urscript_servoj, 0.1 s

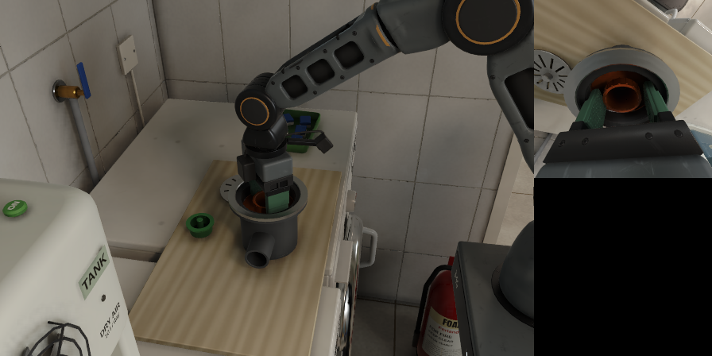R joints 11 26 100 0 54 -46, 512 -85 965, -1 0 -100, -57 82 1, 59. Torso joints 495. Base. Camera 359 606 1511, 18 -79 -58, -98 -19 -4
servoj([0.1864, 0.4566, 1.7519, 0.0005, 0.9455, -0.7975])
rq_move(94)
set_torso([0.495])
set_base([0.000, 0.000, 0.0000])

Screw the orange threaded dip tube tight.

servoj([0.1891, 0.4555, 1.7537, 0.0035, 0.9437, -1.2818])
set_base([0.000, 0.000, 0.0002])
